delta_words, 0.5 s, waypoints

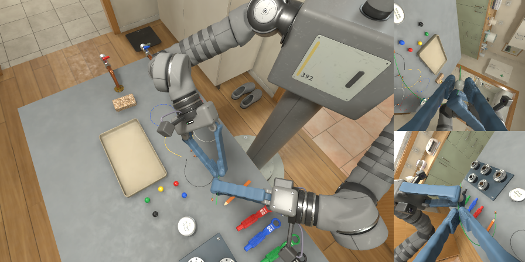R 68 497 149, 44 57 -69, -79 61 0, 0. L 67 494 108, -87 39 30, -42 -91 -4, 19. Camera 815, 2 89 46, 100 -3 0

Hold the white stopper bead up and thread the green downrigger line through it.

R open 28 L right 0 close 3
